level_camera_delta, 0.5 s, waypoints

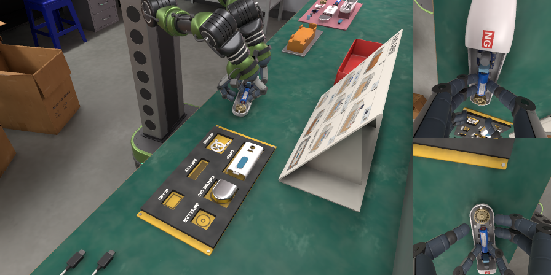R 102 551 800, 3 100 9, -95 0 30, 37, tips 0 -28 129, 12 26 131, -12 26 131. L 129 561 878, -20 95 -23, 95 12 -29, 14, tips 0 16 145, 12 -15 147, -12 -15 146. Base. Camera 603, 0 66 75, 100 0 0

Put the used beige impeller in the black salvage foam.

R501521502500500500491t500503500i500497500m500496499 L499506501500500500501t500500500i500500499m500501500 B500500500
